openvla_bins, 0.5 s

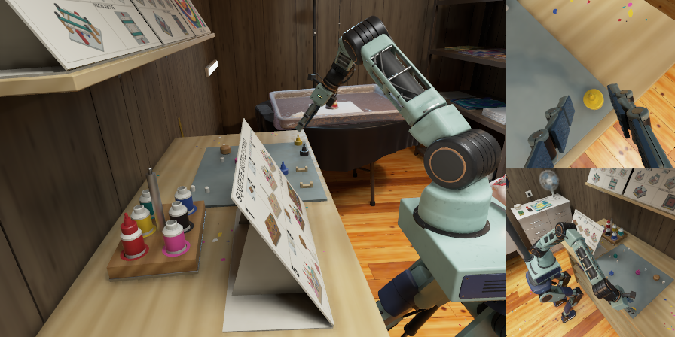R 201 -178 1357, -42 67 61, 51 -38 77, 48. Base. Camera 1342, -7 -91 -40

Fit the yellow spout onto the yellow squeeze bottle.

123 156 144 128 128 128 88 128 128 128
